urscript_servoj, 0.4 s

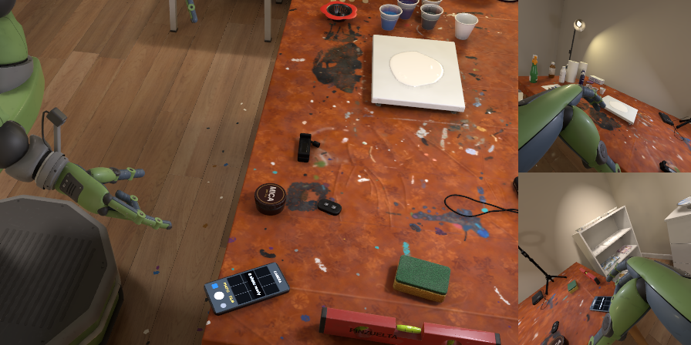R joints -21 15 -29 145 6 -48 53, 587 -260 193, 70 48 -53, 57 -82 2, 85, tips 15 -28 141, 15 110 144, 6 34 84. L joints 0 4 -26 144 -16 -43 44, 562 372 220, 70 -39 -60, -62 -75 -24, 118, tips 15 27 141, 23 -110 144, 6 -110 144. Torso joints 383. Camera 873 -955 953, -10 72 -69, 99 16 2
servoj([-0.3635, 0.2632, -0.5144, 2.5369, 0.1025, -0.8349, 0.9201]) # right
rq_move(72) # right
set_thumb([0.015, -0.028, 0.141]) # right
set_index([0.015, 0.110, 0.144]) # right
set_middle([0.006, 0.034, 0.084]) # right
servoj([-0.0049, 0.0732, -0.4467, 2.5080, -0.2749, -0.7545, 0.7757]) # left
rq_move(0) # left
set_thumb([0.015, 0.027, 0.141]) # left
set_index([0.023, -0.110, 0.144]) # left
set_middle([0.006, -0.110, 0.144]) # left
set_torso([0.383])

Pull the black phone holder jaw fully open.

servoj([-0.3643, 0.2923, -0.5098, 2.5183, 0.0399, -0.8518, 0.8849]) # right
rq_move(104) # right
set_thumb([0.015, -0.016, 0.143]) # right
set_index([0.015, 0.098, 0.144]) # right
set_middle([0.006, 0.033, 0.081]) # right
